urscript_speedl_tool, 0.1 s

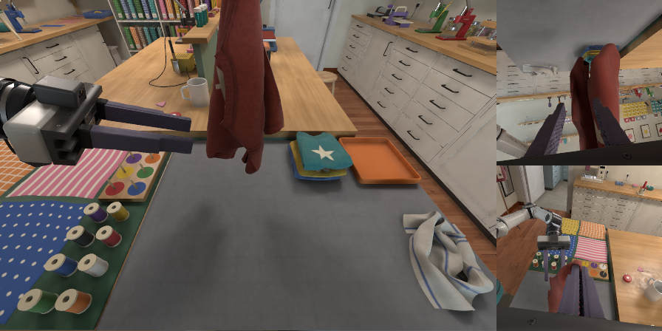R 12 -47 319, -82 57 -1, -1 0 100, 3. L -104 177 243, 90 35 24, -26 2 96, 49. Base. Head 0 46. Camera 1257, 0 72 70, 100 0 0

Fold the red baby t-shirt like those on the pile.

speedl(in_tool([-0.001, 0.015, -0.001, 0.00, 0.00, 0.00]), a=5) # right
rq_move(255) # right
speedl(in_tool([0.037, -0.023, 0.049, -0.14, 0.17, -0.05]), a=5) # left
rq_move(157) # left
set_base([0.000, 0.000, 0.00])
set_head([0.00, 0.00])
